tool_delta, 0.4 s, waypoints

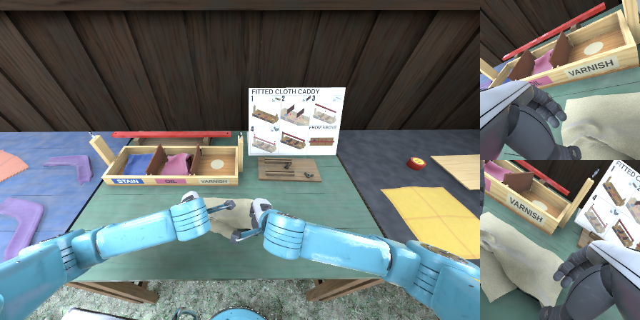R 42 516 237, -17 98 1, 8 0 100, 41, tips 14 19 124, 21 74 125, 4 75 126. L -125 517 269, 11 99 8, 58 0 -81, 40, tips 15 -19 124, 21 -74 125, 4 -75 125. Base. Head 8 45. Camera 1374, 0 71 70, 100 0 0

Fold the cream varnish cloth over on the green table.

R493500540500500500499t500500500i500501501m500500500 L495501540500500500499t500500500i500500500m500501500 B500500500 E499500
